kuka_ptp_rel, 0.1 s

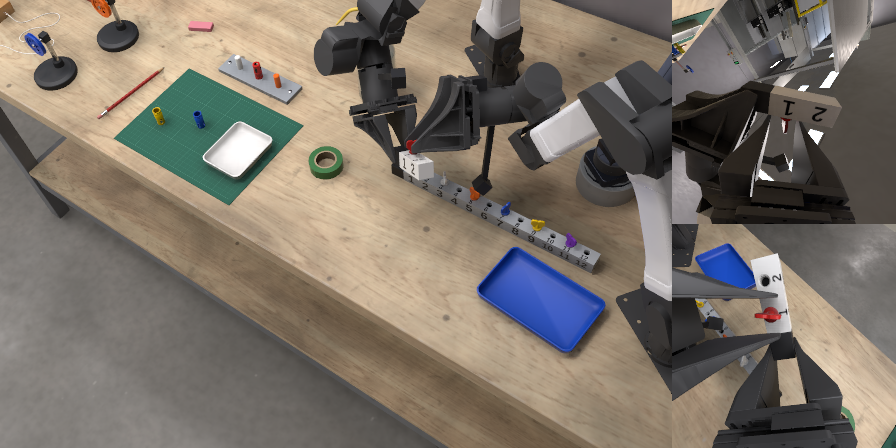R joints 13 -3 124 37 46 104, 336 -84 138, 10 73 -67, 98 5 20, 24. L joints 77 28 123 -87 161 -59, 320 -62 176, 99 -8 15, -2 83 56, 32. Camera 573 644 1070, -9 -56 -82, -95 29 -10

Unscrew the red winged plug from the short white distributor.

R: PTP_REL {A1 0.00, A2 0.00, A3 0.00, A4 -0.03, A5 0.00, A6 -0.15}
R: GRIP(14.4)
L: PTP_REL {A1 0.00, A2 0.00, A3 0.00, A4 -0.26, A5 0.00, A6 -0.39}
